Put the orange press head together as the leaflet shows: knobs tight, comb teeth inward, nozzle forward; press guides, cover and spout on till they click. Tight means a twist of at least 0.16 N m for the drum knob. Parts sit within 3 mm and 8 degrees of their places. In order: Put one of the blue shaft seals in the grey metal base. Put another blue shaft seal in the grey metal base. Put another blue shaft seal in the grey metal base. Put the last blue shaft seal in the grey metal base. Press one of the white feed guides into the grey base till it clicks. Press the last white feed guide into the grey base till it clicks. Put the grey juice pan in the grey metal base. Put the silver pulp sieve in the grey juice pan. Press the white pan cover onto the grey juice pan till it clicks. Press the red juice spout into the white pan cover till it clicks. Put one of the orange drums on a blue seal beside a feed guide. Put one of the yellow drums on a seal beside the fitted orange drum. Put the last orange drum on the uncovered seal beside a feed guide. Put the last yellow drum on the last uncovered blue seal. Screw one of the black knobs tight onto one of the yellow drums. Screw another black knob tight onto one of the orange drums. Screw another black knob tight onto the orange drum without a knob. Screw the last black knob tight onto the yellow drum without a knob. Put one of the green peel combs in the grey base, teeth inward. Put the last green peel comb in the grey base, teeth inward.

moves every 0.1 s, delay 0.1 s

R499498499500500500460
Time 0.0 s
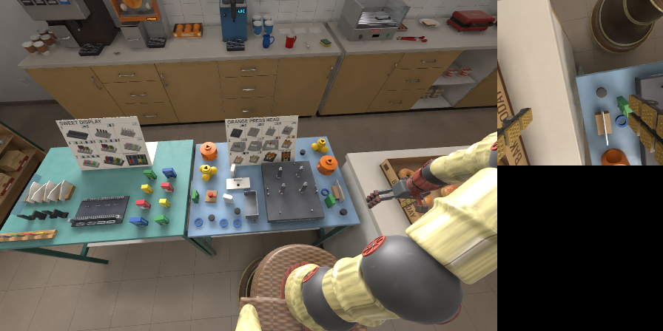C557 R649693319499600499400499507132e596544277

R495502503500502500460
R490509510500506500460
R483518518500510500500
R478525526501513500460
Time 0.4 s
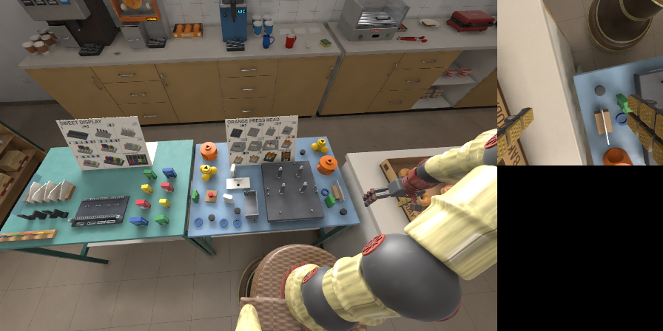C557 R647696323499600499401499513127e596545279

R474528530501516500460
R473529531501517500460
R472529530501517500460
R472529530501516500461
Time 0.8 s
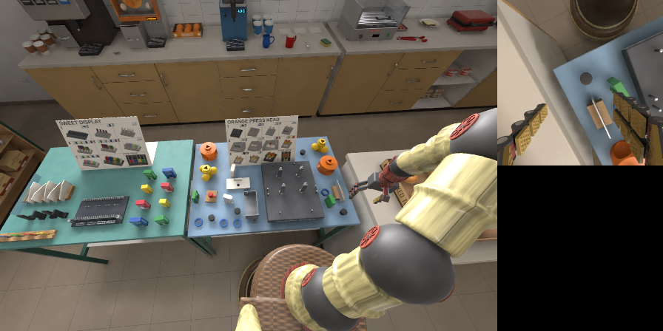C557 R637709335499600499407500536093e597552289

R473529530501516500500
R473530531501517500500
R473530531501517500500
R473529531502517500500
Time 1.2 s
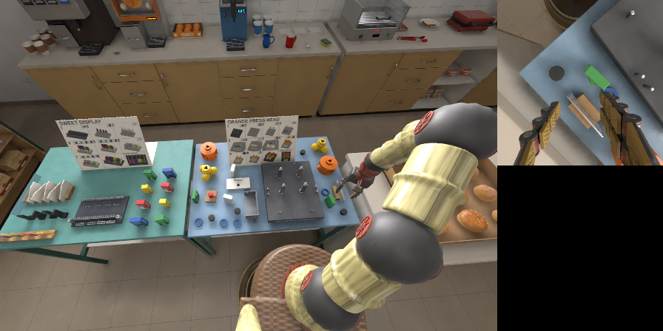C557 R626722349500600499418501558059e595561303

R475531529502515500500
R478535524501513500500
R484534516501509500500
R491527508501505500500
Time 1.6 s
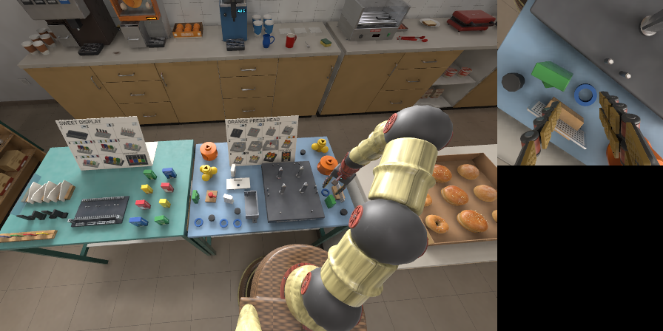C557 R617737360500600499432501574059e593573315

R497516502
hold
R500499499
hold
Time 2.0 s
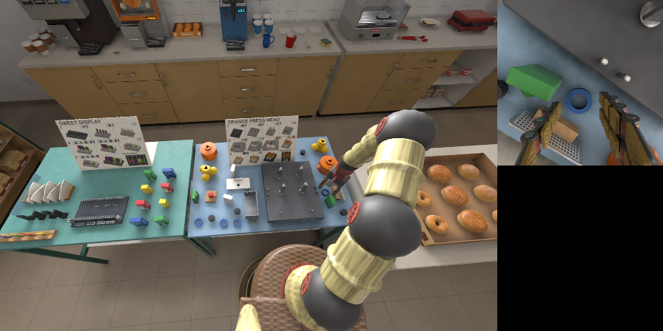C557 R615743361500600499434501575059e593580319

hold
hold
R499498499
R499497499
hold
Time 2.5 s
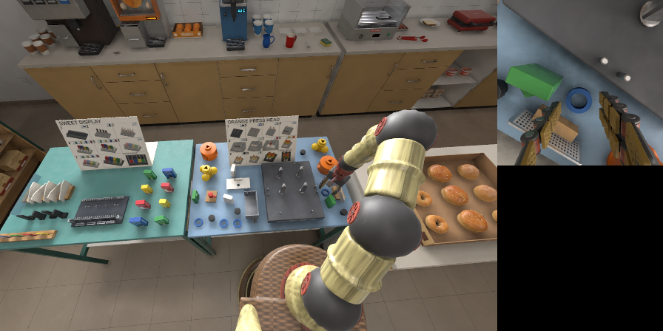C557 R615743361500600500434500575059e593580319

R499497499
hold
hold
R500508499
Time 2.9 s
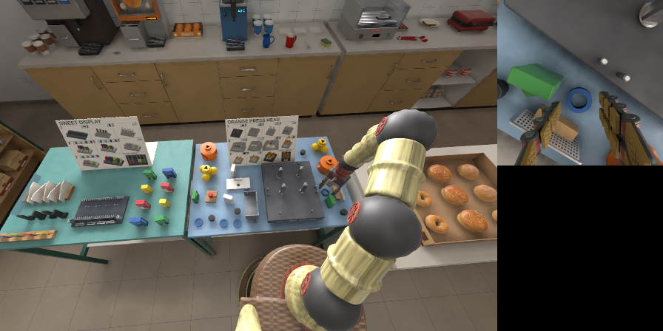C557 R615743361500600500434500575059e593579319

R501516498
R500519498
R500514499501500500500
R499507499
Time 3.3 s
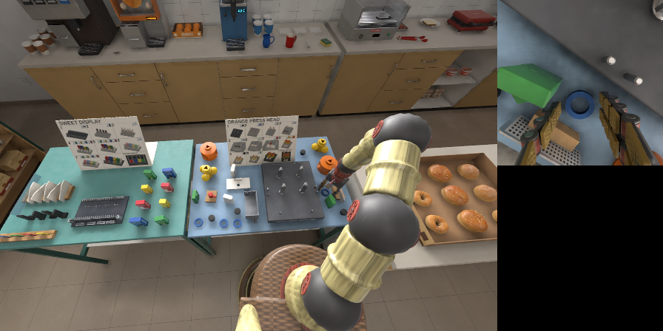C557 R616749361500600500434500575059e594584321

hold
hold
R499499498500500500477
hold
R499499499
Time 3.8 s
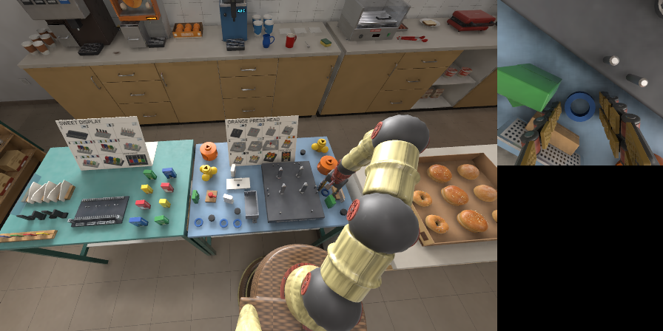C557 R616750361500600500434500575059e595585322

hold
hold
hold
hold
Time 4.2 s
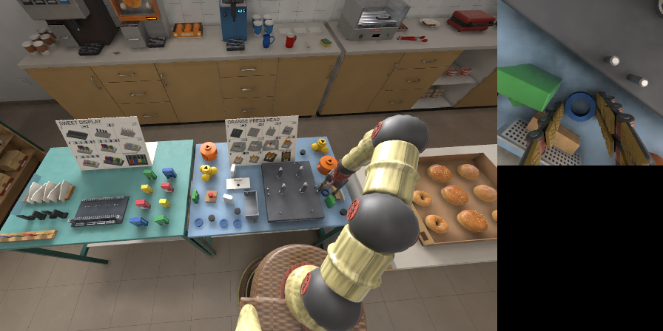C557 R616750361500600500434500575046e595585322

hold
hold
hold
R499500499500500500490
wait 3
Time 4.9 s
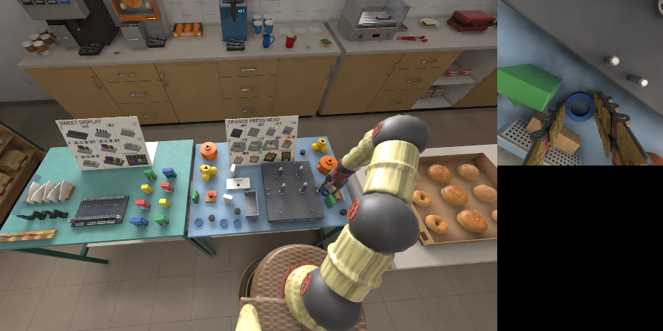C557 R616750361500600500434500575043e595585322

hold
hold
R499487500
R498472500
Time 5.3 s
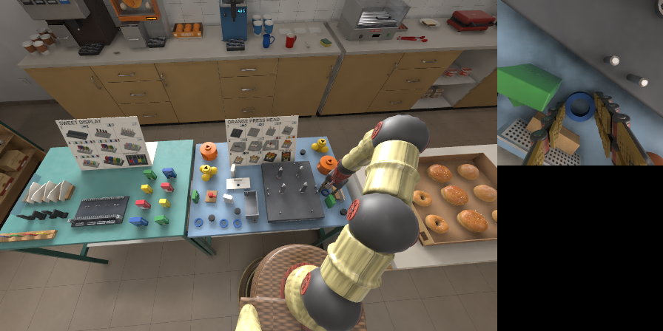C557 R616750361500600500434500575043e595585322

R496455501
R492447502
R483447508
R473453515
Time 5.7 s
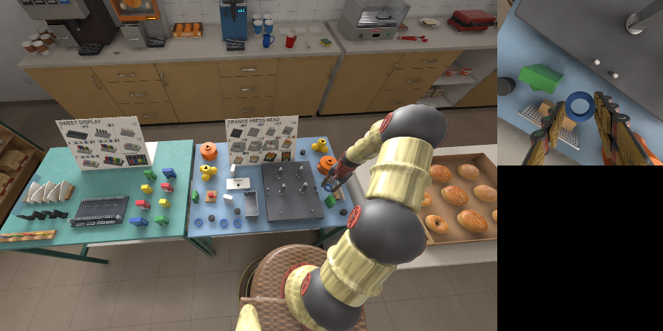C557 R614732362500600501434500575043e590573316

R463460520
R458465523
R456468523
R456470523
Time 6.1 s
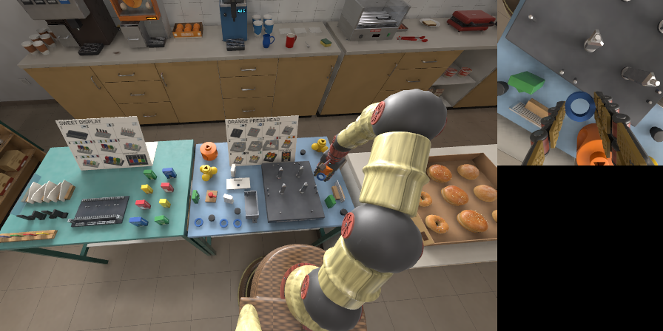C557 R599716371501600500434501575043e579562313

R455475524
R455484524501500501500
R464499519
R477508513
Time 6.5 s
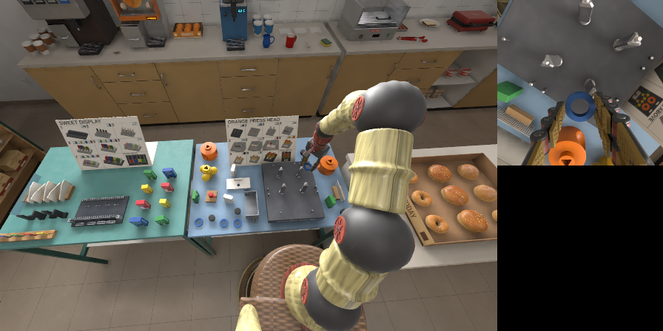C557 R581708381501600500434500575043e568558313

R490508505
R498501501
hold
hold
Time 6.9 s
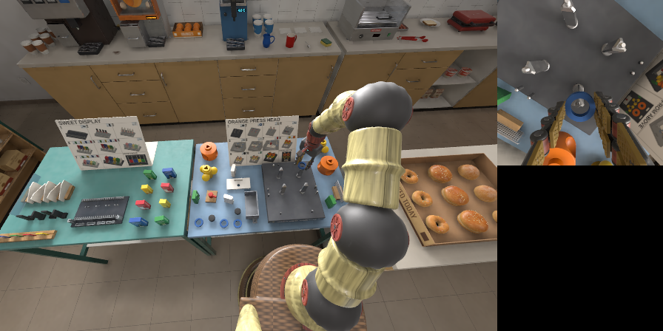C558 R577711383500600500434500575043e565560316

hold
R500499500
hold
R501499500
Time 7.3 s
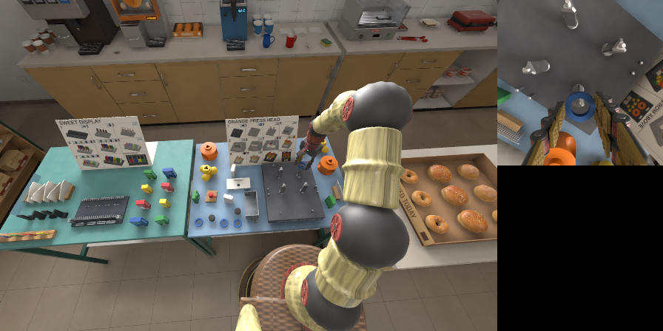C557 R577711383500600500434500575043e565560316

R501499499
hold
hold
R502509498499500500500
R504520498
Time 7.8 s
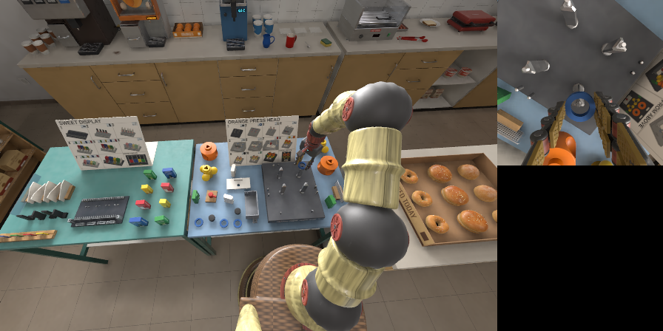C557 R577711383500600500434500575043e565560316

R504530498
R502532499
R500534498
R500532498
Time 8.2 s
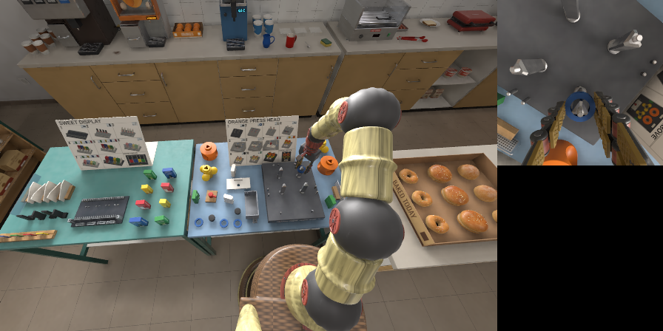C557 R578723383500600499434501575043e566568322

R500528498
R500524498
R500518499
R500511499
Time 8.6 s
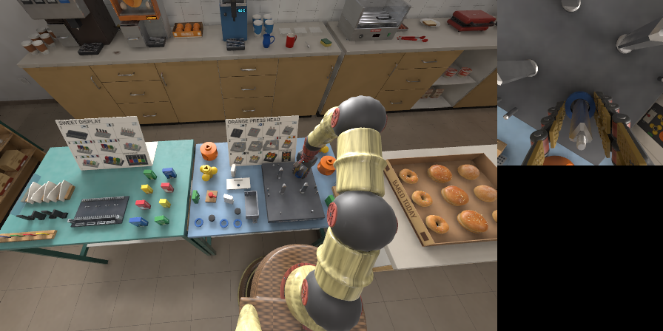C557 R578736383500600499434501575043e568577327

R501505498
hold
hold
R500499498500500500517
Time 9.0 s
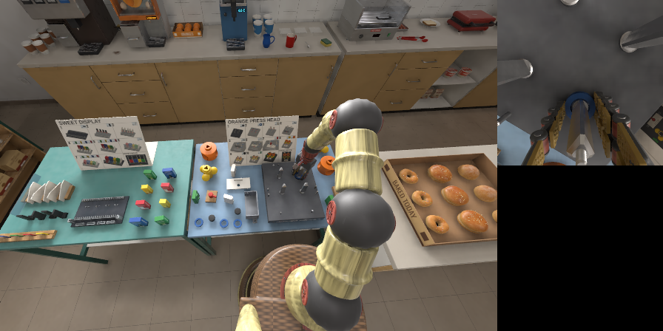C557 R578739383500600500434500575043e568579328

R500498498
hold
hold
hold
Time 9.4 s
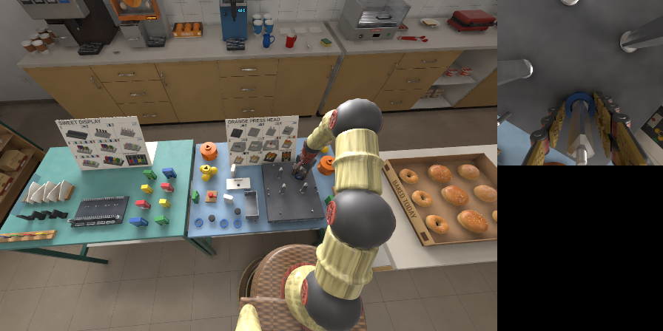C558 R578739383500600500434500575043e568579328

hold
hold
hold
hold
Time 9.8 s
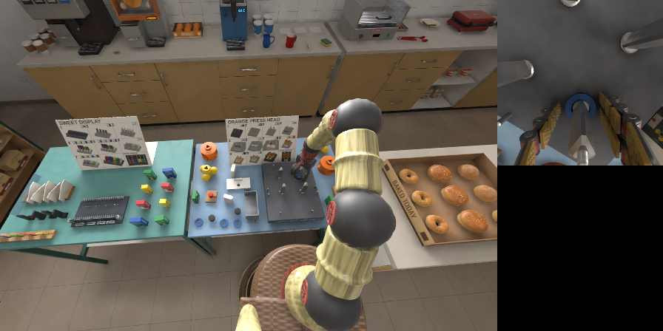C557 R578739383500600500434500575060e568579328

hold
hold
R501498498
hold
hold
R500498499
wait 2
R500498499
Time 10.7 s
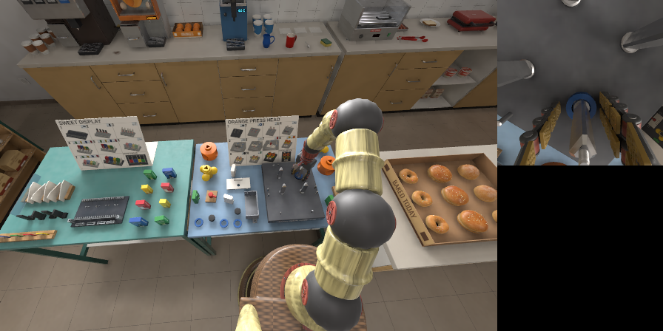C557 R578739382500600500434500575060e568579328

Re499505502
Re499506501
R500498499e499507499
Re499507498
R500497499e499507498
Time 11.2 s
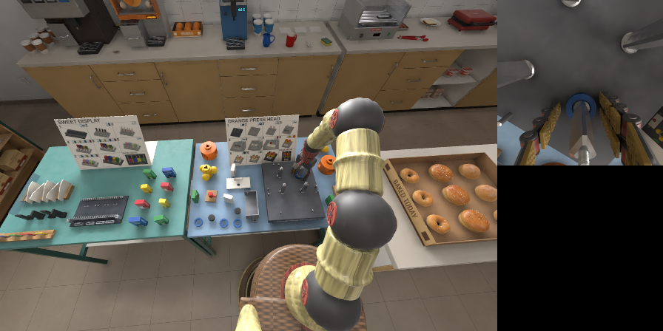C557 R578737382500600500434500575060e568578327

Re499507499
Re499507499
Re499508500
Re499507500
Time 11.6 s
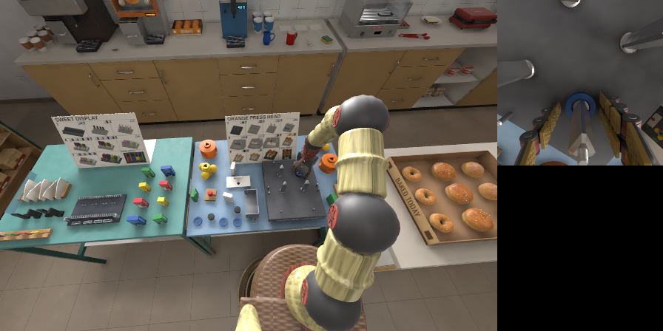C557 R578732383500600500434500575060e567574325

Re500507500
Re500507500
Re500507500
Re499507501
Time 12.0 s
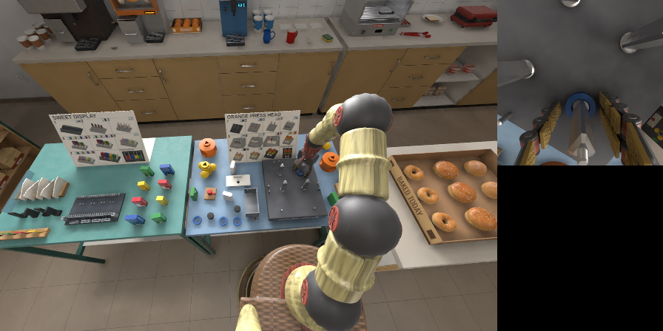C557 R578728383500600500434500575060e567572324

Re500507501
Re500506501
Re500506501
Re500506501
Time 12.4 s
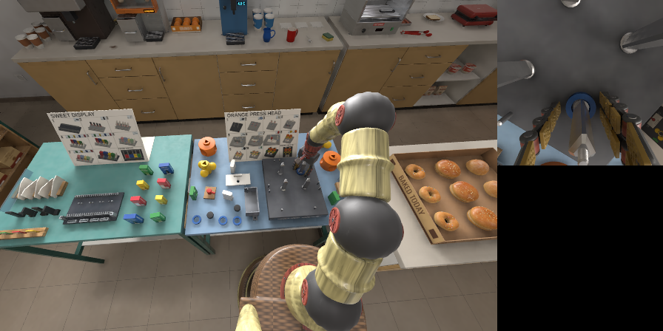C557 R578726383500600500434500575060e567570322

Re500506501
Re500506502
Re500506502
Re500506502
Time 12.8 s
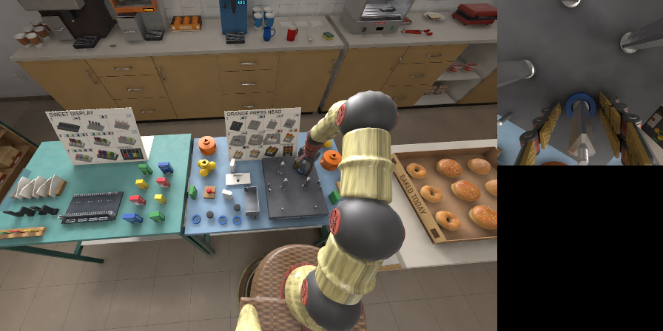C557 R578724383500600500434500575060e567569321

R501499498e500506502
Re500506502
Re500506502
Re499506502
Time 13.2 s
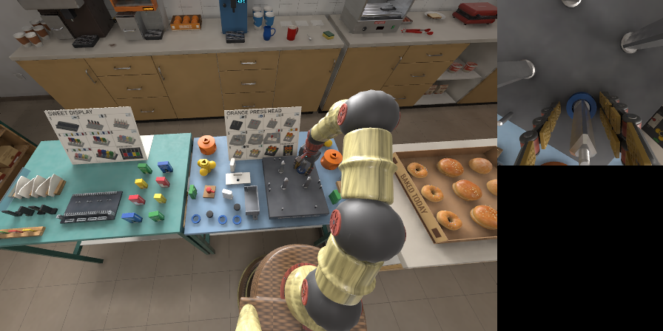C557 R578722382500600500434500575060e567568321

Re499506502
Re499506502
Re499506502
Re499506502
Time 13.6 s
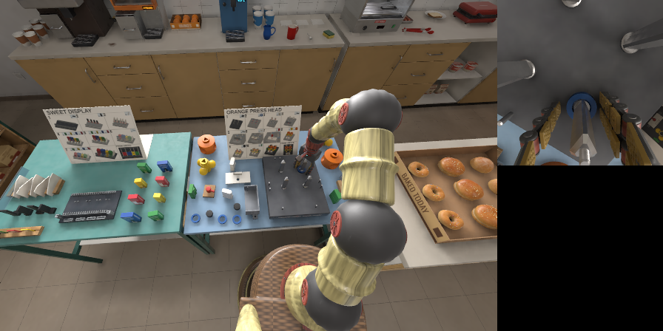C557 R578720382500600500434500575060e566567320

R500499499e499506503
Re500505503
Re500505503
Re500505503
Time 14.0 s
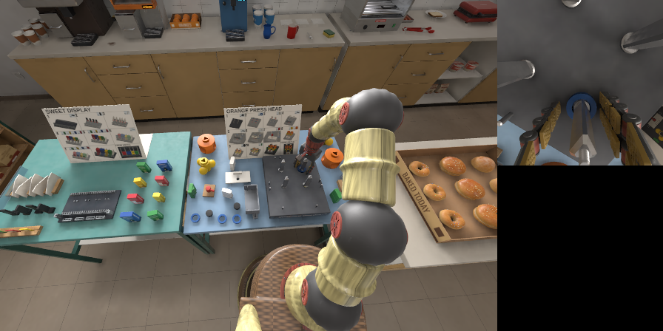C557 R578719383500600500434500575060e566566319

Re500505503
Re500505503
Re500505503
Re500505503
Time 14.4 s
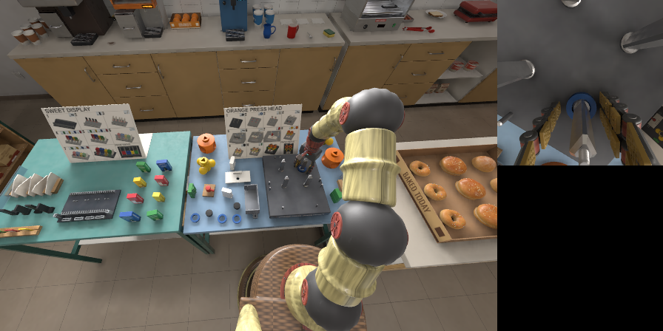C557 R578718383500600500434500575060e566565319

Re500505503
Re500505503
Re500505503
Re500505503
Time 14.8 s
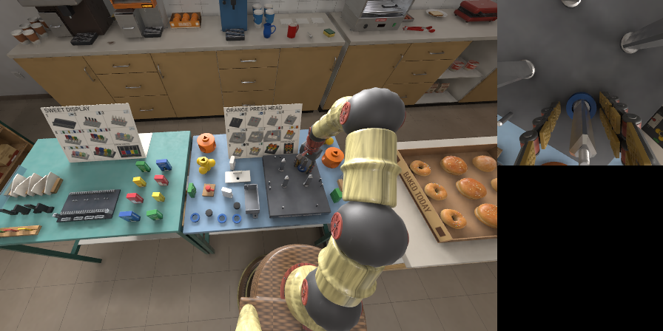C557 R578717383500600500434500575060e566565318

Re500505503
Re500505503
Re500505503
Re500505503
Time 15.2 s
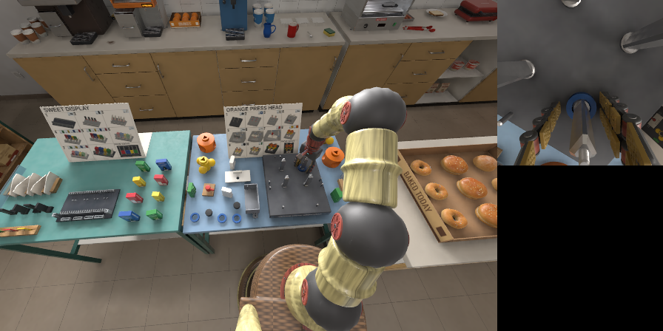C557 R578716383500600500434500575060e566564318

Re500505503
Re500505503
R500499499e500505503
Re500507501
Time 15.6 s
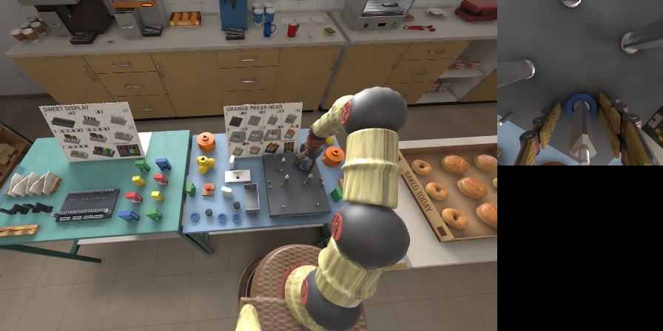C557 R578716383500600500434500575060e566564318

Re499507501
Re500506502
Re500504503
hold
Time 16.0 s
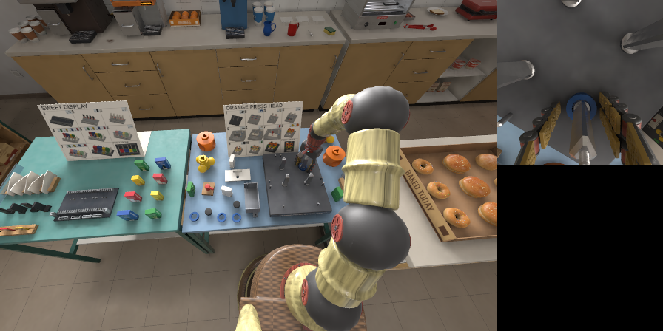C557 R578714383500600500434500575060e566563317

hold
R500487499
R500474499
R500459499
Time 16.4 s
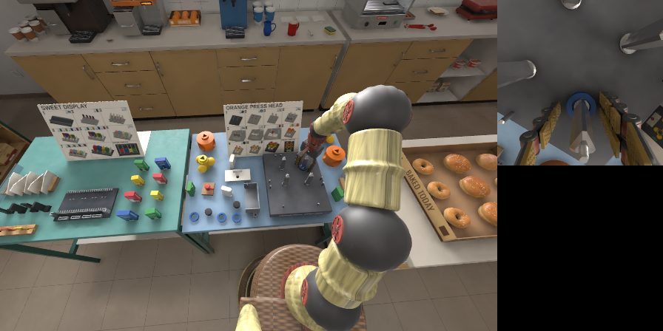C558 R578710382500600500434500575060e565562315

R500452497499500500506
R497448494499501500500
R491453488499502500500
R480469476500504500500
